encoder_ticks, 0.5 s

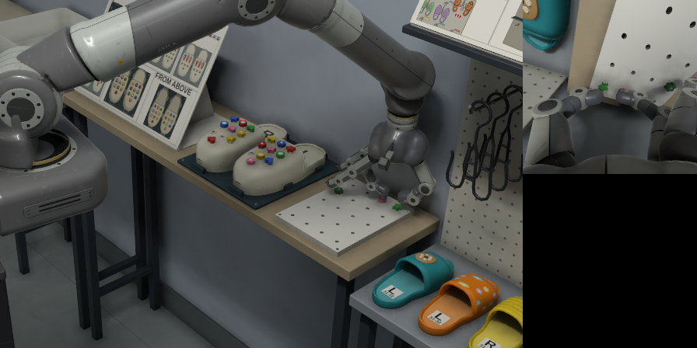R joints 26 59 18 72 -30 56 -139, 735 -164 27, 8 6 -100, -45 89 2, 19, tips 0 -23 158, 30 123 159, 0 20 160, -30 124 157. Torso joints 774. Camera -350 -1234 941, 50 71 -50, 83 -56 4
2344,2721,2255,2863,1709,2688,465,19,0,-23,158,30,123,159,0,20,160,-30,124,157,774

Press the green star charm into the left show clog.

2344,2735,2251,2848,1707,2673,467,19,0,-23,158,30,125,157,0,20,159,-30,125,157,774
